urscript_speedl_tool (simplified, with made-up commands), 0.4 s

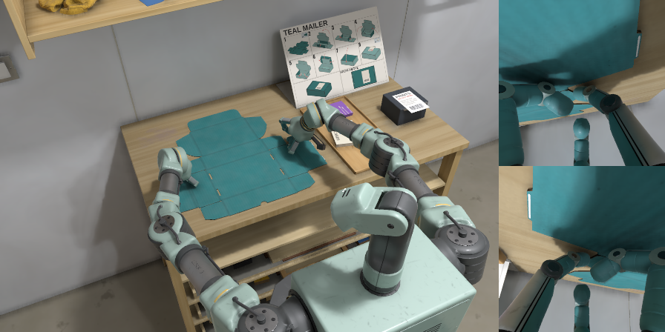R 88 1049 1257, -35 81 47, -91 -17 -38, 12, tips 0 3 144, 17 10 108, -16 9 108. L -288 1049 1099, -10 79 61, -91 18 -38, 12, tips 0 -4 144, 17 -10 109, -16 -10 108. Base. Camera 1061, -4 68 73, 100 5 0

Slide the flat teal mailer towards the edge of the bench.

right: speedl(in_tool([0.009, 0.006, -0.019, 0.00, 0.00, 0.00]), a=5)
right: rq_move(234)
right: set_thumb([0.000, -0.005, 0.004])
right: set_index([0.000, 0.000, 0.000])
right: set_middle([0.000, 0.000, 0.000])
left: speedl(in_tool([0.008, -0.006, -0.021, 0.00, 0.00, 0.00]), a=5)
left: rq_move(233)
left: set_thumb([0.000, 0.009, 0.005])
left: set_index([0.000, 0.000, 0.000])
left: set_middle([0.000, 0.000, 0.000])
set_base([0.000, 0.000, 0.000])
